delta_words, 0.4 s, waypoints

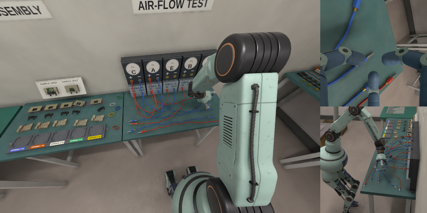R 351 601 494, 64 72 29, 68 -35 -65, 28, tips 0 -22 133, 19 11 132, -19 11 132. Base. Head -10 54. Camera 693, 0 81 59, 100 0 0

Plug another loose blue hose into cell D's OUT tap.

R right 19 down 48 near 7 tipnear 2 cw 9 tipleft 6 open 1t500501500i500500500m500500500 B500500500 E499499
